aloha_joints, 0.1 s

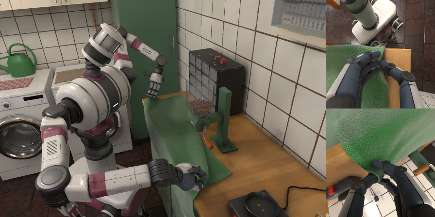R joints 91 48 99 89 -72 -44 -90, 695 -129 940, 35 70 -63, -59 68 43, 0, tips 0 -4 145, 23 -6 143, 0 13 149, -23 -6 143. L joints 62 143 98 131 -47 -76 -75, 130 446 937, -14 -51 -85, -68 67 -29, 1, tips 0 8 143, 23 -9 146, 0 -10 146, -23 -8 145. Torso joints 153. Camera 920 -774 1640, -43 76 -49, 88 47 -6
[1.081, 2.501, 1.707, 2.286, -0.823, -1.324, -1.313, 0.01, 0.000, 0.008, 0.143, 0.023, -0.009, 0.146, 0.000, -0.010, 0.146, -0.023, -0.008, 0.145, 1.590, 0.830, 1.720, 1.549, -1.254, -0.774, -1.570, 0.00, 0.000, -0.004, 0.145, 0.023, -0.006, 0.143, 0.000, 0.013, 0.149, -0.023, -0.006, 0.143, 0.153]

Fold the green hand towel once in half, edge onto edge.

[1.056, 2.485, 1.726, 2.252, -0.802, -1.372, -1.304, 0.00, 0.000, 0.006, 0.143, 0.023, -0.009, 0.146, 0.000, -0.008, 0.145, -0.023, -0.008, 0.145, 1.590, 0.832, 1.723, 1.547, -1.245, -0.781, -1.578, 0.00, 0.000, 0.010, 0.138, 0.023, -0.006, 0.143, 0.000, -0.002, 0.143, -0.023, -0.005, 0.144, 0.153]
